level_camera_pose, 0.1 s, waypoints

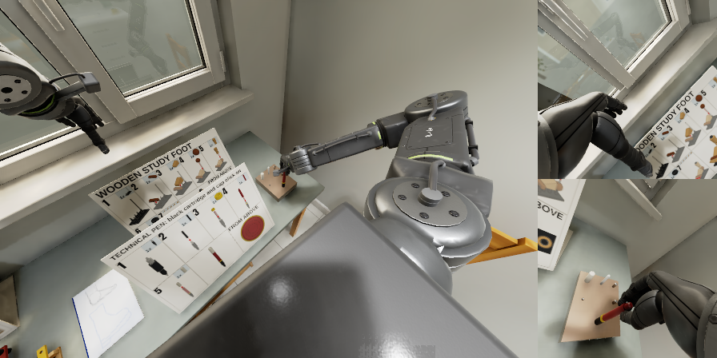R 65 570 427, 0 100 0, -22 0 98, 2, tips 7 32 103, 20 47 105, 5 46 105, -8 34 49, -18 34 44. L -362 264 296, 0 100 0, 59 0 -81, 81, tips 13 10 103, 18 -89 104, 3 -90 105, -11 -90 102, -24 -88 86. Base. Head -36 55. Camera 706, 0 82 57, 100 0 0
R516642357500600500478500598002t500500500i500500500m500500500r500500500l500500500 L409566324500600500559500419081t500500500i500500500m500500500r500500500l500500500 B500500500 E500500

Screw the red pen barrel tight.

R516643357500600500485500599000t510518493i498491497m500493497 B501500501 E501500
